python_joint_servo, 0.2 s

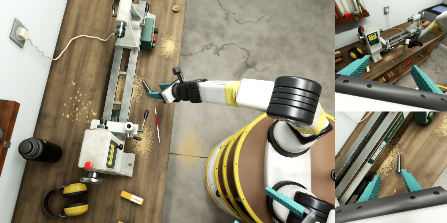R joints -32 31 -46 124 149 10 72, 653 -263 120, 62 -20 -76, -60 -74 -29, 55. L joints -14 -45 -11 122 13 57 129, 345 145 505, 67 -46 -59, -67 -72 -20, 110. Camera 565 103 1176, 3 -26 -97, -99 -12 0
right.servo_j([-0.550, 0.545, -0.811, 2.160, 2.602, 0.168, 1.253])
right.gripper.move(0.055)
left.servo_j([-0.249, -0.789, -0.184, 2.131, 0.233, 1.000, 2.244])
left.gripper.move(0.110)

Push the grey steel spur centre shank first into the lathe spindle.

right.servo_j([-0.759, 0.766, -0.996, 2.126, 2.764, 0.082, 1.299])
left.servo_j([-0.251, -0.789, -0.186, 2.131, 0.234, 1.000, 2.242])
